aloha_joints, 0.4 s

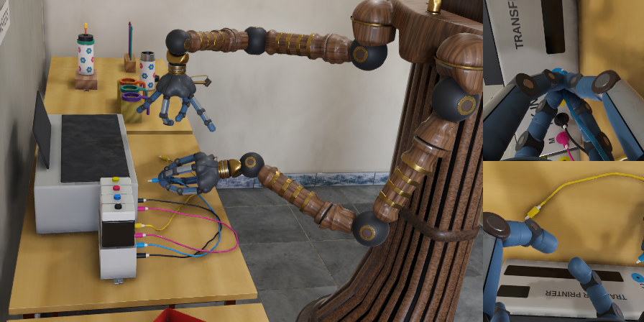R joints 57 83 -83 95 83 -97 -8, 715 -374 172, 0 0 -100, 70 71 0, 25, tips 0 -23 163, 146 0 158, 0 22 163, -143 0 160. L joints -5 17 -39 96 -29 -43 84, 790 -175 63, 91 -32 -26, -40 -61 -69, 1, tips 0 11 179, 9 1 179, 0 -10 179, -12 -1 179. Torso joints 341. Base. Camera 1214 1594 959, -33 -85 -41, -94 32 9
[-0.079, 0.305, -0.683, 1.670, -0.500, -0.748, 1.464, 0.00, 0.000, 0.011, 0.179, 0.009, 0.001, 0.179, 0.000, -0.010, 0.179, -0.012, -0.001, 0.179, 0.986, 1.447, -1.447, 1.657, 1.454, -1.701, -0.136, 0.13, 0.000, -0.023, 0.163, 0.146, 0.000, 0.158, 0.000, 0.022, 0.163, -0.143, 0.000, 0.160, 0.341, 0.000, 0.000, 0.000]

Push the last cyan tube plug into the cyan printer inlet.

[-0.226, 0.405, -0.610, 1.505, -0.769, -0.900, 1.784, 0.00, 0.000, 0.001, 0.173, -0.008, 0.000, 0.169, 0.000, 0.005, 0.170, 0.003, 0.000, 0.170, 0.986, 1.447, -1.447, 1.658, 1.454, -1.702, -0.133, 0.13, 0.000, -0.023, 0.163, 0.146, 0.000, 0.158, 0.000, 0.022, 0.163, -0.147, 0.000, 0.157, 0.341, 0.000, 0.000, 0.000]
